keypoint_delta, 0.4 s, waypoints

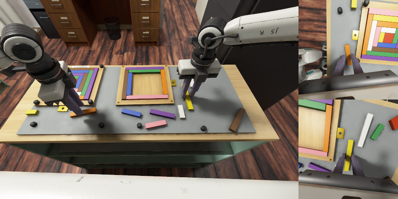R 162 430 329, 0 100 0, 100 0 7, 26. L -261 409 248, 0 100 0, -24 0 97, 26. Base. Head 2 55. Camera 461, 0 82 58, 100 0 0

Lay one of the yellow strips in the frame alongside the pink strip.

R500500500526500501474500498 L500500500500500500500500500 B500500500
